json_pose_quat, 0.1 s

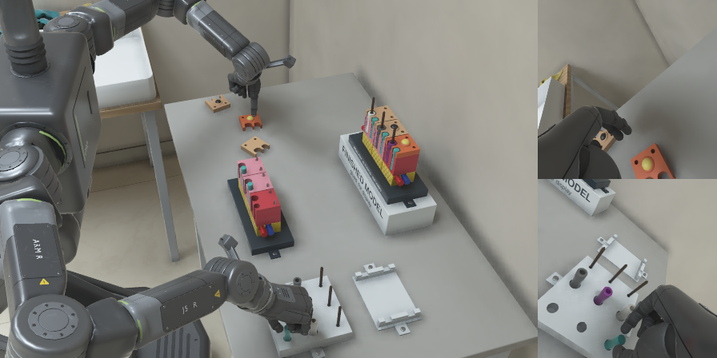R 454 -329 73, 0 0 -100, 98 21 0, 7, tips 15 31 124, 16 62 126, 6 43 74, -10 40 66, -21 39 60. L 419 390 75, 0 0 -100, 16 -99 0, 72, tips 15 -3 124, 24 -90 126, 7 -90 125, -10 -40 66, -22 -39 59. Base. Camera 381 -965 1037, 5 73 -68, 100 -7 -1
{"right": {"position": [0.454, -0.329, 0.073], "rotation": [0.000, -0.627, -0.779, -0.001], "gripper": 0.007, "thumb": [0.015, 0.031, 0.124], "index": [0.016, 0.062, 0.126], "middle": [0.006, 0.043, 0.074], "ring": [-0.010, 0.040, 0.066], "little": [-0.021, 0.039, 0.060]}, "left": {"position": [0.419, 0.390, 0.075], "rotation": [0.002, 0.997, 0.078, -0.002], "gripper": 0.072, "thumb": [0.015, -0.003, 0.124], "index": [0.024, -0.090, 0.126], "middle": [0.007, -0.090, 0.125], "ring": [-0.010, -0.040, 0.066], "little": [-0.022, -0.039, 0.059]}, "base": [0.000, 0.000, 0.000]}

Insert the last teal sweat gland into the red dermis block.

{"right": {"position": [0.453, -0.330, 0.067], "rotation": [0.000, -0.627, -0.779, -0.002], "gripper": 0.000, "thumb": [0.015, 0.035, 0.124], "index": [0.016, 0.054, 0.126], "middle": [0.007, 0.043, 0.074]}, "left": {"rotation": [0.002, 0.997, 0.077, -0.001], "little": [-0.021, -0.040, 0.058]}}
